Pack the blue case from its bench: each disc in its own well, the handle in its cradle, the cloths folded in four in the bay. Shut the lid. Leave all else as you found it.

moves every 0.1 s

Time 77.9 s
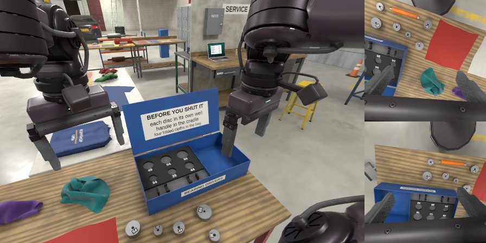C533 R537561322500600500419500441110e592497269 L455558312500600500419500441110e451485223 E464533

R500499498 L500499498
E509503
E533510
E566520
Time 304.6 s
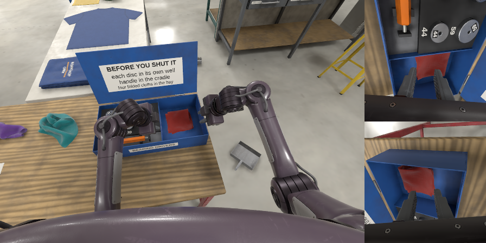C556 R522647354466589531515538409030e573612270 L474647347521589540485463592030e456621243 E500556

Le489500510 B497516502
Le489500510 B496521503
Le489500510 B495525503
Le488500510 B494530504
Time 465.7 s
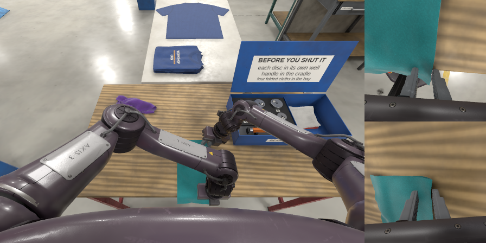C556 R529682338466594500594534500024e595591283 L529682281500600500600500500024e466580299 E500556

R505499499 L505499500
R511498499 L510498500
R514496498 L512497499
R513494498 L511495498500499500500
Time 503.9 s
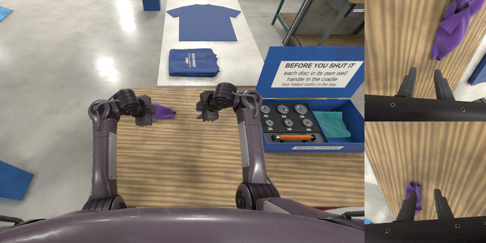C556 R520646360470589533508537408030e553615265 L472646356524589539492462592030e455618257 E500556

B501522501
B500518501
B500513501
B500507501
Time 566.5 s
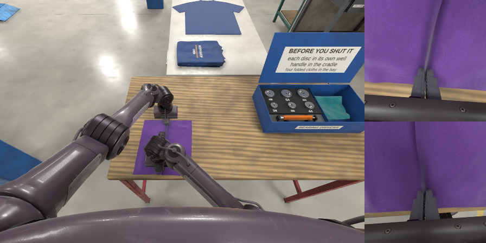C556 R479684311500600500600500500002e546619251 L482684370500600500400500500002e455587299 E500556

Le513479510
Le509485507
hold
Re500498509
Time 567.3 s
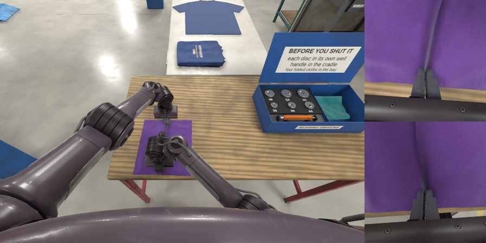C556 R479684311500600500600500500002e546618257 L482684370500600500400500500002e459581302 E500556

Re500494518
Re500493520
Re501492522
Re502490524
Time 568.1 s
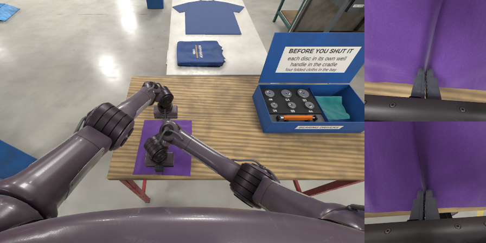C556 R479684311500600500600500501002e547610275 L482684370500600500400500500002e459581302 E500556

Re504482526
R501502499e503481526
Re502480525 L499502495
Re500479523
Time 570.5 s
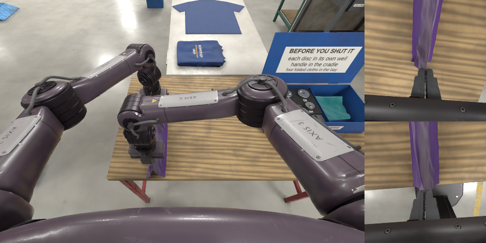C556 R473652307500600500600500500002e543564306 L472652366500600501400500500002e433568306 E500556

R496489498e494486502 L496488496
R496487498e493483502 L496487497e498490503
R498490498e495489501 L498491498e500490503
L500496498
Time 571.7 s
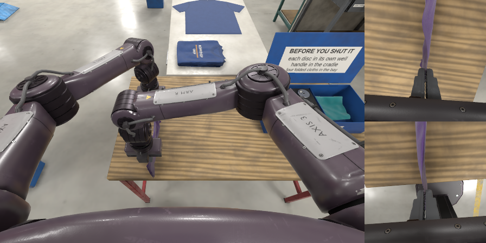C556 R471648307500600500600500500002e541559307 L471648366500600500400500500002e431565306 E500556

L501499498
hold
hold
hold
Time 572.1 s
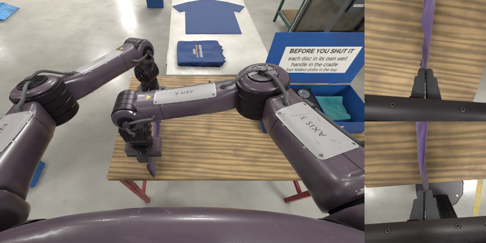C556 R471648307500600500600500500002e541559307 L471648366500600500400500500002e431565306 E500556

hold
hold
hold
R506503499500500502500e507498502 L506503498501500500500
R511507499500500504500e519499504 L511507498502500500500e509498502
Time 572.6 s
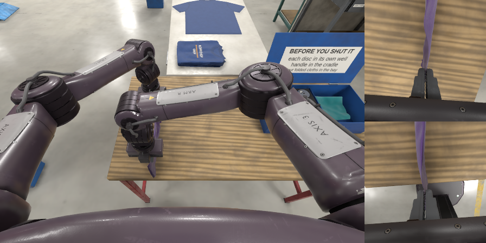C556 R473650307498600500600502500002e543558308 L473650366501600501400501500002e431565306 E500556

R515510499500500506500e527504504 L515509498503500501500e510499502
R517511499500500507500 L517509499504500501500
R518512499500500507500 L518512498503500500500
R517513498500500507500 L516513498503500500500
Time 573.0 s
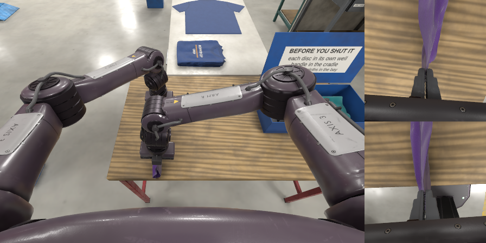C556 R479655307488599500599512500002e555561309 L479655366500600506400500500002e434566307 E500556

R517513499500500507500 L516513498503500500500
R517513499500500506500 L516513498503500500500
R517514499500500506500 L517513498503500500500
R517514499500500506500 L517513498503500500500
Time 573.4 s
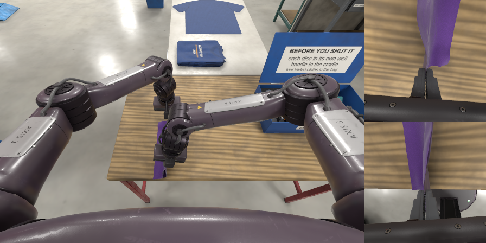C556 R486661307479598500598521500002e569565307 L487661366500600510400500500002e439569306 E500556

R518515498500500505500 L517514498502500500500
R517515499500500505500 L517515499502500499500
R517516499500500505500 L517516499503500500500
R517517499500500504500 L516517498
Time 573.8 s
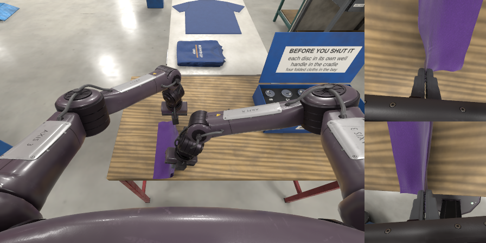C556 R494668307472596500596528500002e580568304 L494669366500599513400500500002e446573305 E500556

R516517499500500504500 L516516498502500500500
R517517499500500504500 L516516498502500499500
R516516499500500504500 L515515498502500500500
R515515498 L514514497
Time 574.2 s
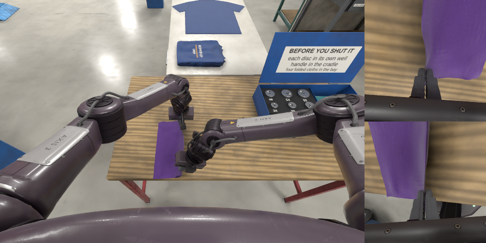C556 R501676307466594499594534500002e588571299 L501676366500599515400500500002e456577303 E500556

R514513498501501501500 L514513497
R513512498 L513511497501500499500
R511510495500500500500e504501497 L511509493
R509508491e504500498 L508506489
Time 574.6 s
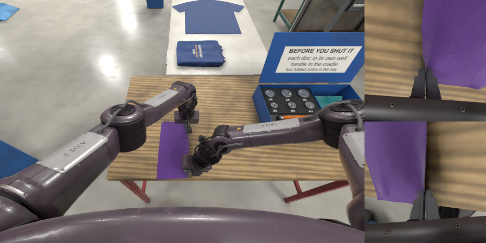C556 R507681306466594500594534500002e591573297 L507682365500599516400500500002e468579299 E500556

R505504488 L505503485
R503501485 L501500484
R501499485 L500498484500500500500
R501499486 L500499485
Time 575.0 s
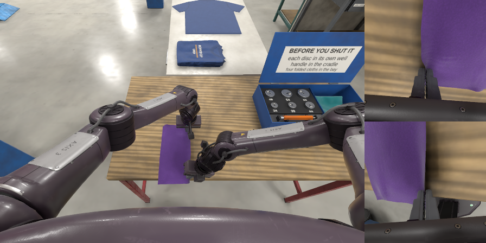C556 R509682300466594500594534500002e594573295 L509682359500599516400500500002e461581300 E500556

R501499491 L500499490
hold
hold
R499500500
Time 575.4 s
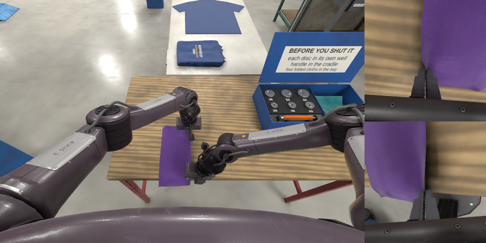C556 R509682299466594500594534500002e595573295 L509682357500599516400500500002e459581300 E500556

hold
hold
R498499499 L498498498
R498500499 L497498499
R498500499
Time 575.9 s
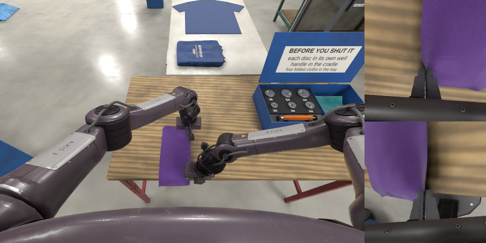C556 R508682299466594500594534500002e594574295 L509682357500599516400500500002e459581301 E500556

hold
L498499498
hold
R499499499500500500522 L498499498500500500522
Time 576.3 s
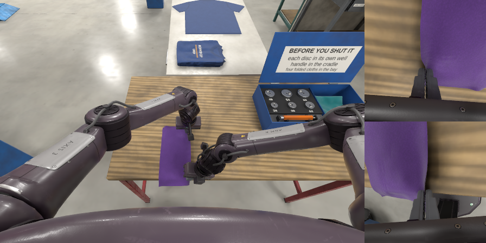C556 R508682299466594500594534500002e594574295 L508682357500599516400500500002e458581301 E500556

hold
hold
hold
hold
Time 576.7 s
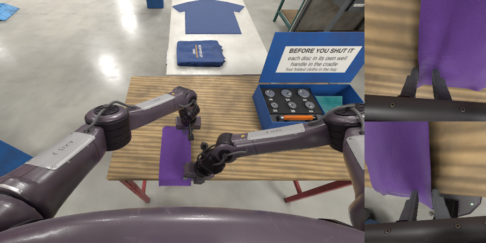C556 R508682299466594500594534500024e594574295 L508682357500599516400500500024e458581301 E500556

hold
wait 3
R505500499 L504498499
R509500499 L508498498
R511499499 L510498498
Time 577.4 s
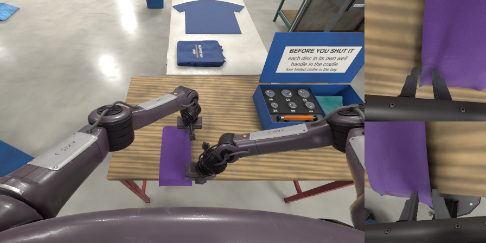C556 R510682299466594500594534500024e596573294 L511682357500599516400500500024e461581300 E500556

R511498498 L509497498
R509495498 L509494498
R508492499 L507491498
R506486498 L504486497
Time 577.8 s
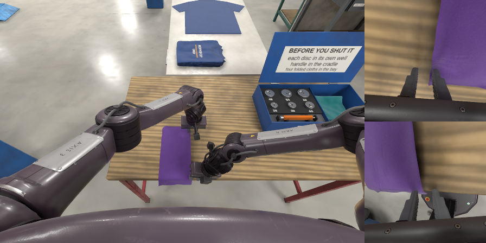C556 R515680299466594500594534500024e600571292 L515680357500599516400500500024e465580299 E500556

R504483497 L501483496
R501488498 L500488496
L499495497e499507496
R500499499 Le498514493
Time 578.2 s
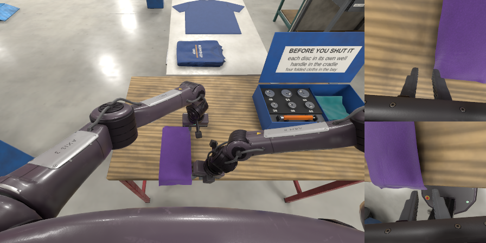C556 R516675298466594500594534500024e602568292 L516675357500599516400500500024e462580300 E500556

Le498515492
Le499514492
Le499513492
Le499514491
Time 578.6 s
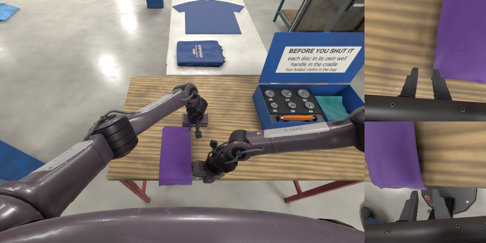C556 R516676298466594500594534500024e602568291 L515676357500599515400500500024e460587297 E500556

Le499514490
Le499514490
Le500515489
Le501515488
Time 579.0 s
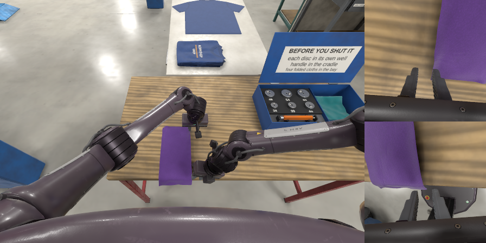C556 R516675298466594500594534500024e603568292 L515675357500599515400500500024e459594292 E500556

Le502514487
Le502513487
Le503512487
Le504511487
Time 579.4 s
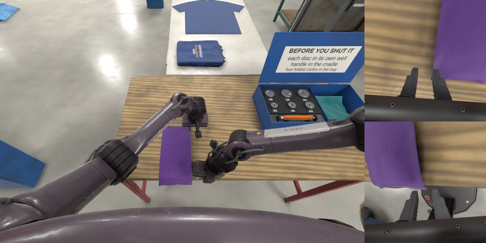C556 R516675298466594500594534500024e603568292 L515675357500599515400500500024e459601285 E500556

Le504509487
Le505508488
Le506507489
R499500499500500500520 L499499499501500500520e506506491
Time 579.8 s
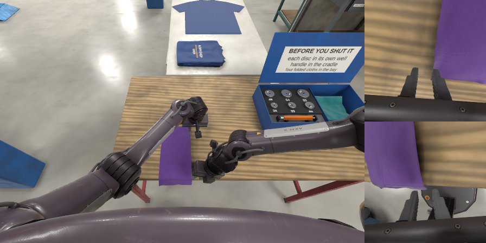C556 R516676298466594500594534500024e602568292 L515676357500599515400500500024e461606279 E500556

R499497498501501500500 L497496497501502501500e501506492
R499493497501504500500 L494492495502504501500
R499491497502509500500 L489489493504507502500
R499493497503513500500 L485490491505511504500
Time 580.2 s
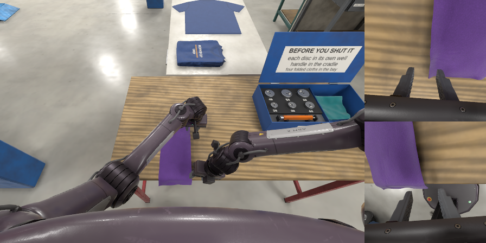C556 R516673298466594504594534494044e604568290 L513672355499598518400498506044e458609274 E500556

R499494496504514500500 L482490489505514504500
R499494497504515500500e503502496 L480490488506515504500
R499494497503516500500 L479490487506514505500
R499494496503516500500 L480491487505514505500
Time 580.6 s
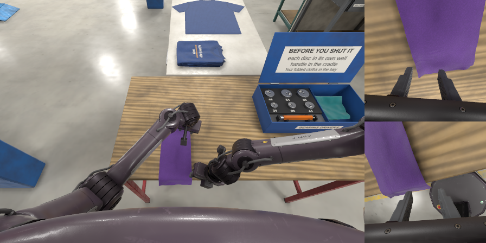C556 R516671297468593516590535474044e606570288 L505668350497596528404490527044e447614269 E500556

R499495496504515500500 L480491488505514504500
R499495496504515500500 L480490488506514504500
R498495495504515500500 L480491487506514504500
R498496496504516500500 L480491486505515505500
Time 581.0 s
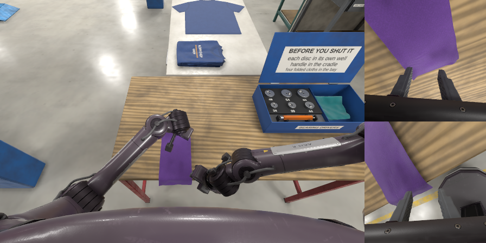C556 R516669295473592529581538456044e607573286 L496664345498593536413480546044e434616263 E500556

R498497496503515501500 L482492486506514505500
R499497496503514502500 L485494485506514504500
R498498496504512504500e499502500 L487496485507514505500
R497499495504510507500 L490497484508513505500
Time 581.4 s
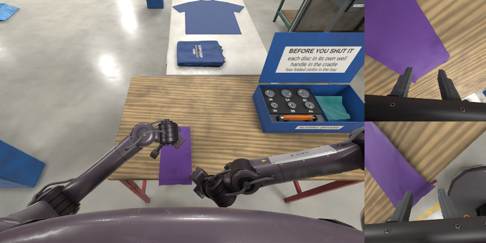C556 R516668294477590538569543441044e606577285 L490662339500589546428469561044e419612261 E500556

R496498497505509508500 L492499483508513505500
R497498497505509508500 L493500482507513505500
R497499497504509508500e493504504 L493500482507513504500
R497499497504510508500e493511500 L494500481508513504500
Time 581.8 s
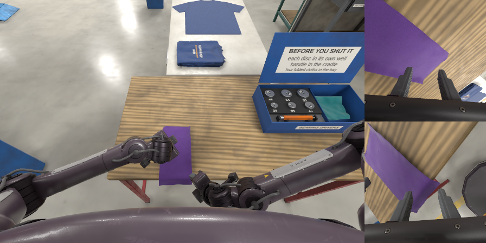C556 R514667293473584547554554435044e604576287 L487661332504583555444456570044e403600267 E500556

R498499497504510508500e489514501 L494501480508513505500
R498500497505510508500e487517501 L495501479508513505500
R497500498505510509500e486521497 L495501479508513505500
R497500498505510509500e488524492 L494502479508513505500
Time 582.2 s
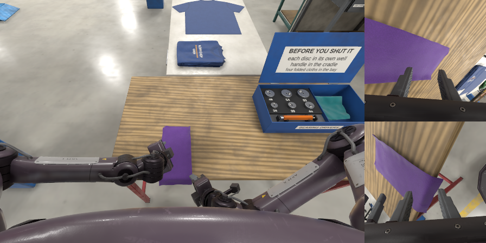C556 R513667292471577556537563432044e599584287 L485661323510576564462443573044e397584279 E500556

R497500497505509508500e491526487 L493502479508513505500
R498500497505509508500e493526482 L494501479508513505500e512486521
R498500497505510508500e495525479 L494502479508513505500e512497512
R498500497504510508500e496523477 L494502479508513505500e512504507
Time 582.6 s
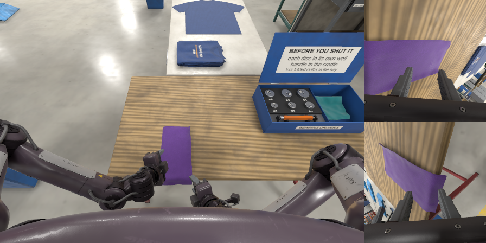C556 R512668291470570565519571432044e595595279 L482662315519569570481433572044e401577288 E500556

R498500497504510508500e497521476 L494502480508512505500e509511501
R498500498505510508500e497520475 L496503480508512505500e502517492
R497502497507507506500e497521469 L498505479510510504500e502528482
R495503496511503503500e498522460 L498507476513505502500e504542469
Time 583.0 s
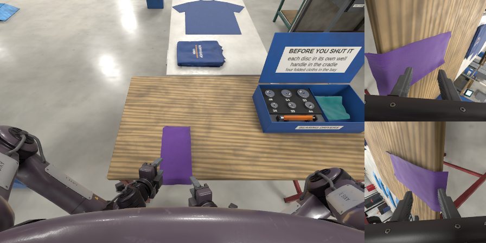C556 R511668290472561574501577437044e594605267 L480664306527561574499423564044e404584285 E500556

R495504496514501501500e497520458 L500508475514501500500e498548450
R497505496514500501500e495515464 L500509476514500500500e492542437
R496505496513500500500e493512469 L499511477514499501500e495533437
R495505497513500500500e490511471 L500512478514499500500e501527440
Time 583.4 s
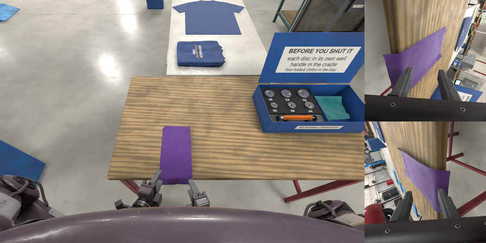C556 R509671290472545585500589454044e592612251 L480668297528545585500412547044e402603262 E500556

R495505497513500500500e488511473 L501512478513500500500e505521445
R497504497510500500500e490508479 L501509482510500500500e507514458
R498503498507500500500e493505485 L501506487507500500500e507509471
L501503493504500500500e504504485
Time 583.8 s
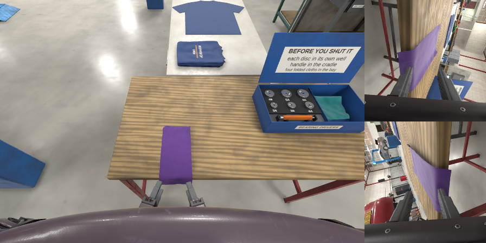C556 R508673289473531591500595468044e587616242 L480672289527531591500405532044e405609243 E500556

R500500499501500500500 L501501497
hold
hold
hold
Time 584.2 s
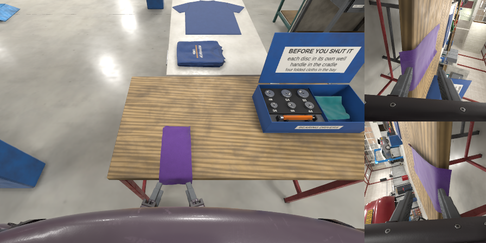C556 R508673289473530591500595469044e587616241 L480673289527530591500405531044e405610241 E500556

hold
R501500499 L501500499
R502500499 L502500500
hold
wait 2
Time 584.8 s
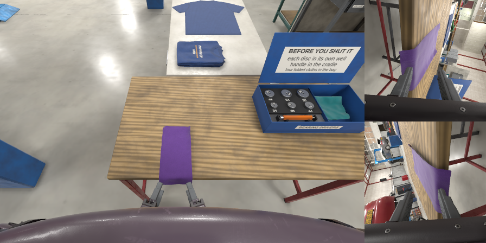C556 R508673289473530591500595469044e587616241 L481673289527530591500405531044e406610241 E500556

R500504500503500500504 L500504500503500500504
R500510502506500500500e490505491 L501510501506500500500e511508491
R500515503510500501500e482508484 L502516502510500500500e520512483
R500519503513500501500e472509479 L502519503513500500500e529515477
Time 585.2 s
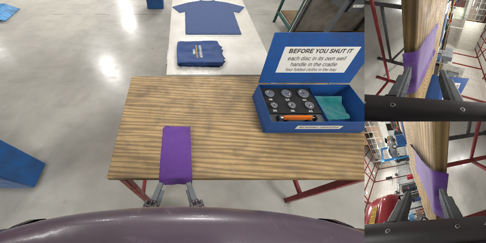C556 R508677290472522594500597478048e583618237 L481677290527521594500403522048e411613237 E500556

R500520503513500500500e466509478 L502520504513500500500e534514476
R500518503511500499500e464506480 L501518504511500500500e536512479
R500513505507500499500e472504487 L502513505507500500500e527508487
R499508508503500500500e484501495 L502508507503500501500e516504494
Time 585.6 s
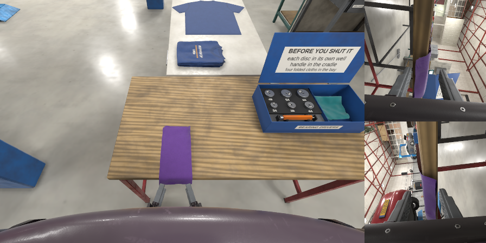C556 R508684292472506596500600494048e568621230 L482684292528506596499400506048e425619229 E500556

R498504511e492501500 L503504511e507501499
R497501512e497500502 L503501512e502500502
R497501512e499500503 L504500512e501501503
R497500510e499501502 L504500510e501501502
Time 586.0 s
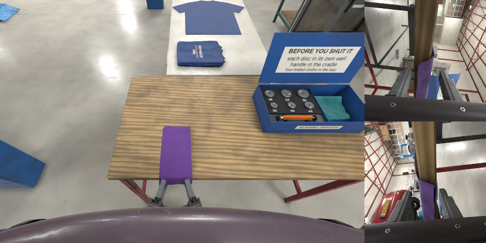C556 R507686297472505596500600495048e565621230 L483686297528505596500400505048e427619229 E500556

R498500505 L502500506
hold
hold
hold
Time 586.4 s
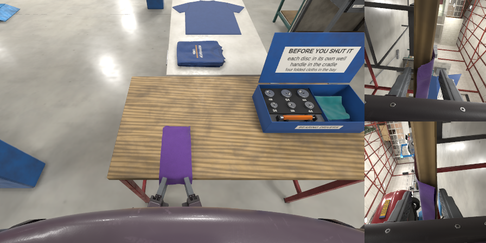C556 R506686299472505596500600495048e565621230 L484686299528505596500400505048e428619229 E500556

R500497499 L500496499
R500494499 L500493499e493498496
R501492498e510498495 L501493498e493497494
R501492497e510498493 L500493496e493497494
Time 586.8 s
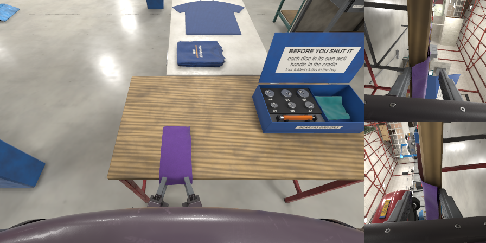C556 R506683298472505596500600494048e568621229 L484683298528505596500400505048e425618228 E500556

R500493495e508498494 L500492495e493497495
R500493496e507498495 L500492496e494497495
R500493498e507498495 L500493498e494497495
R501493501e507498497 L500493500e495498496
